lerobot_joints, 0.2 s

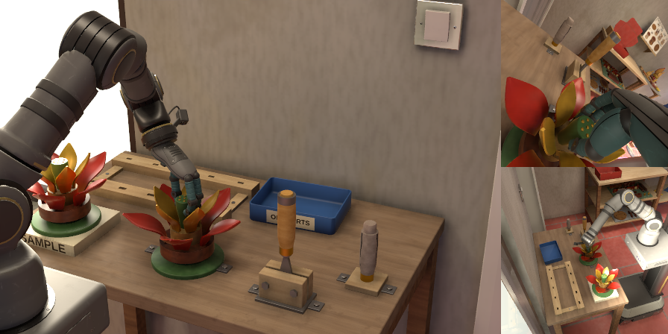R joints 25 45 39 94 125 -85 -29, 465 -60 915, 0 0 -100, -44 -90 0, 24, tips 10 20 104, 19 57 105, 3 57 105. Torso joints 574. Base. Camera -608 -730 1592, 81 40 -43, 44 -90 -1
{"j1.pos": 24.6, "j2.pos": 44.7, "j3.pos": 39.4, "j4.pos": 93.7, "j5.pos": 125.2, "j6.pos": -85.5, "j7.pos": -29.1, "grip.pos": 30, "thumb_x.pos": 9.8, "thumb_y.pos": 20.5, "thumb_z.pos": 104.0, "index_x.pos": 19.1, "index_y.pos": 56.9, "index_z.pos": 105.2, "middle_x.pos": 2.8, "middle_y.pos": 57.4, "middle_z.pos": 104.9, "t1.pos": 574.0, "forward.pos": 0.0, "left.pos": 0.0, "turn_left.pos": 0.0}

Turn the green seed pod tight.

{"j1.pos": 24.6, "j2.pos": 45.5, "j3.pos": 39.1, "j4.pos": 91.9, "j5.pos": 127.5, "j6.pos": -86.9, "j7.pos": -26.9, "grip.pos": 12, "thumb_x.pos": 16.2, "thumb_y.pos": 52.6, "thumb_z.pos": 90.2, "index_x.pos": 16.9, "index_y.pos": 35.4, "index_z.pos": 97.1, "middle_x.pos": 3.5, "middle_y.pos": 46.4, "middle_z.pos": 100.8, "t1.pos": 574.1, "forward.pos": 0.0, "left.pos": 0.1, "turn_left.pos": 0.0}
